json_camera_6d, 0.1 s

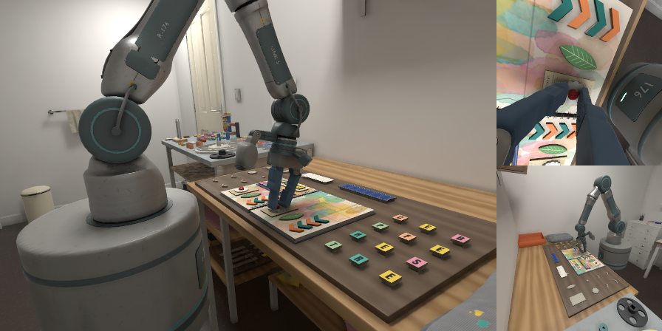R 68 102 739, -15 98 11, -87 -8 -49, 20. Camera 319, -7 -97 -23
{"arm": {"position": [0.068, 0.102, 0.739], "rotation": [0.474, 0.167, -0.865, -0.868, -0.078, -0.491], "gripper": 0.020}}

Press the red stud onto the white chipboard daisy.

{"arm": {"position": [0.072, 0.091, 0.739], "rotation": [0.474, 0.167, -0.865, -0.868, -0.080, -0.491], "gripper": 0.020}}
